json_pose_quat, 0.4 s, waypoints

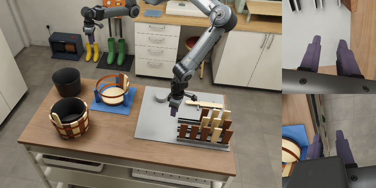R 320 -260 280, 0 0 -100, -72 -70 0, 25. L 296 535 195, 2 0 -100, 92 40 2, 30. Base. Camera 996 1061 1155, -47 -55 -69, -76 65 1
{"right": {"position": [0.320, -0.260, 0.280], "rotation": [0.001, 0.921, -0.389, 0.000], "gripper": 0.025}, "left": {"position": [0.296, 0.535, 0.195], "rotation": [0.006, 0.548, 0.837, 0.005], "gripper": 0.030}, "base": [0.000, 0.000, 0.000]}

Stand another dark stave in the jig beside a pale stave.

{"left": {"position": [0.291, 0.608, 0.176], "rotation": [0.002, 0.437, 0.900, 0.001]}}
